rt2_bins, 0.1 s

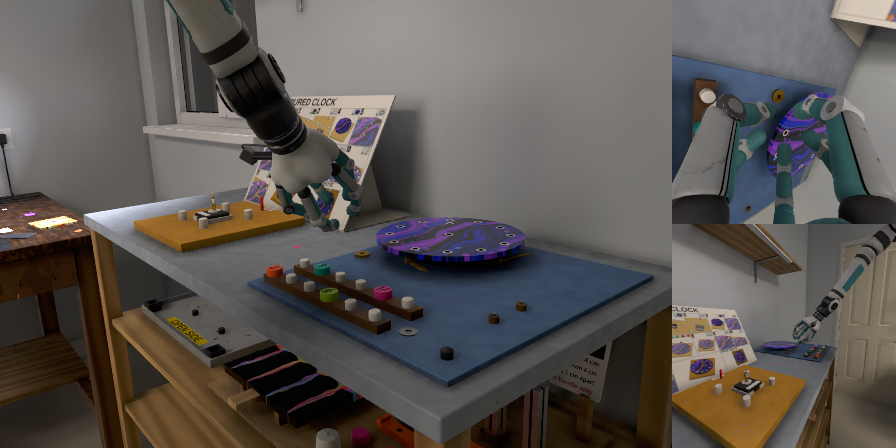R 766 102 107, 62 18 -77, 68 -61 41, 42, tips 0 -29 147, 28 -9 147, 17 24 147, -17 24 147, -28 -9 147. Base. Camera 251 -587 295, 58 78 -24, 79 -61 -4

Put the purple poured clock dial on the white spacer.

0 137 110 128 149 126 117 188 128 128 128 128 128 128 128 128 128 128 128 128 128 128 128 128 128 128
